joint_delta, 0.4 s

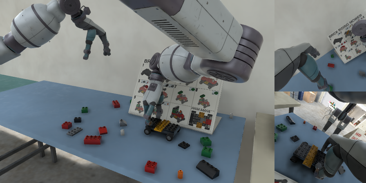R joints 72 24 -82 77 90 -103 -128, 585 -74 48, 1 -2 -100, -100 -4 -1, 33, tips 24 21 139, 24 94 139, 9 55 80. L joints 39 43 -20 129 34 -97 39, 599 245 306, 0 0 -100, -100 0 0, 119, tips 21 14 152, 30 -130 154, 6 -130 154. Torso joints 535. Base. Camera -119 -468 447, 79 53 -31, 56 -83 -1

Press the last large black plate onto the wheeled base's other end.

R499501500500499501499485t500510498i501491497m500500500 Lt500500500 B500500500
